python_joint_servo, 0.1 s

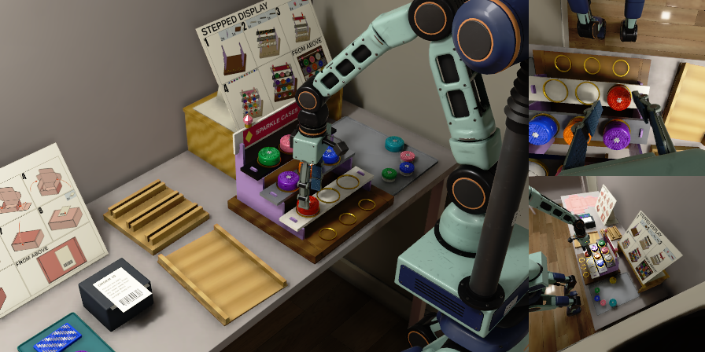R joints -4 19 9 122 -5 40 -4, 417 80 123, 0 0 -100, -34 94 0, 68. Torso joints 346. Base. Camera -464 1112 1206, 56 -56 -61, -71 -70 -1
arm.servo_j([-0.062, 0.325, 0.162, 2.131, -0.084, 0.691, -0.069])
arm.gripper.move(0.068)
torso.move(0.346)
base.move(0.000, 0.000, 0.000)

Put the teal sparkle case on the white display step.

arm.servo_j([-0.025, 0.295, 0.136, 2.152, -0.064, 0.699, -0.057])
